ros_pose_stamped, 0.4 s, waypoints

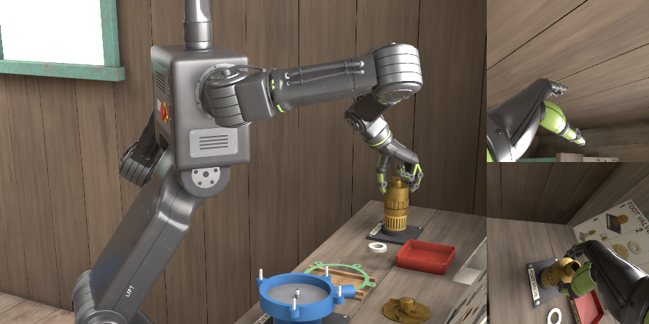R 477 -98 121, 0 1 -100, 100 2 0, 48, tips 16 16 124, 25 78 126, 6 79 125, -10 40 60, -21 39 54. L 299 481 265, 81 -58 11, -59 -77 25, 96, tips 15 12 123, 21 -106 124, 4 -106 125, -13 -107 122, -28 -104 102. Base. Camera -317 -1534 641, 26 93 -27, 96 -28 -2
right_pose: {position: {x: 0.4773, y: -0.0981, z: 0.1208}, orientation: {x: -0.702, y: -0.713, z: -0.003, w: 0.003}}
right_gripper: {position: 0.0482}
right_thumb: {thumb_x: 0.0155, thumb_y: 0.0155, thumb_z: 0.1244}
right_index: {index_x: 0.0247, index_y: 0.0784, index_z: 0.1256}
right_middle: {middle_x: 0.0057, middle_y: 0.0791, middle_z: 0.1254}
right_ring: {ring_x: -0.0097, ring_y: 0.0401, ring_z: 0.0599}
right_little: {little_x: -0.0210, little_y: 0.0395, little_z: 0.0543}
left_pose: {position: {x: 0.2987, y: 0.4811, z: 0.2649}, orientation: {x: 0.657, y: -0.124, z: 0.674, w: 0.315}}
left_gripper: {position: 0.0960}
left_thumb: {thumb_x: 0.0150, thumb_y: 0.0120, thumb_z: 0.1231}
left_index: {index_x: 0.0211, index_y: -0.1056, index_z: 0.1242}
left_middle: {middle_x: 0.0040, middle_y: -0.1062, middle_z: 0.1253}
left_ring: {ring_x: -0.0126, ring_y: -0.1069, ring_z: 0.1215}
left_little: {little_x: -0.0281, little_y: -0.1044, little_z: 0.1022}
base: {forward: 0.0000, left: 0.0000, turn_left: 0.000}

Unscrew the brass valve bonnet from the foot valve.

right_pose: {position: {x: 0.4757, y: -0.0986, z: 0.1219}, orientation: {x: -0.405, y: -0.914, z: -0.004, w: 0.002}}
right_gripper: {position: 0.0340}
right_thumb: {thumb_x: 0.0154, thumb_y: 0.0321, thumb_z: 0.1219}
right_index: {index_x: 0.0227, index_y: 0.0668, index_z: 0.1240}
right_middle: {middle_x: 0.0066, middle_y: 0.0695, middle_z: 0.1235}
right_ring: {ring_x: -0.0096, ring_y: 0.0412, ring_z: 0.0572}
right_little: {little_x: -0.0212, little_y: 0.0409, little_z: 0.0512}
left_pose: {position: {x: 0.2988, y: 0.4808, z: 0.2649}, orientation: {x: 0.657, y: -0.124, z: 0.674, w: 0.315}}
